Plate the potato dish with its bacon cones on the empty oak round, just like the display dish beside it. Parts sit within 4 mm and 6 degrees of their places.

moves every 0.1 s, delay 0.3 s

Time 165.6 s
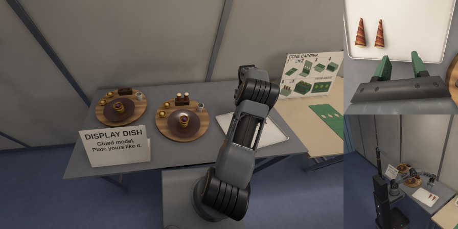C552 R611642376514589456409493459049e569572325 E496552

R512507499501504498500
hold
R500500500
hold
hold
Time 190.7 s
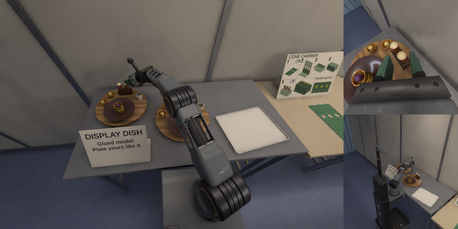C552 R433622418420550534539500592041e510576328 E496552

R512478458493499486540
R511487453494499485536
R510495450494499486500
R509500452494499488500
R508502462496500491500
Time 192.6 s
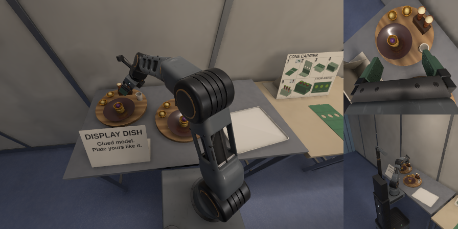C552 R445608382443579523538500593094e517547301 E496552

done
